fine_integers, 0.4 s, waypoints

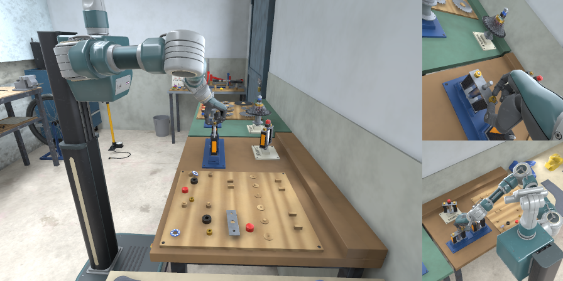R 451 117 103, 0 -1 -100, 83 56 -1, 7, tips 18 31 106, 18 62 108, 7 43 67, -10 41 59, -22 41 54. Base. Camera 499 -869 440, -6 92 -38, 100 7 1
45141,11663,10317,14753,27701,-138,650,1765,3122,10602,1816,6203,10793,653,4342,6714,-979,4145,5912,-2217,4086,5399,0,0,0

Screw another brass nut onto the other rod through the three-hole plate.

45195,11773,10454,8650,30220,-25,589,1760,3127,10597,1814,6252,10805,653,4358,7289,-978,4142,6295,-2107,3907,5783,-57,-84,5
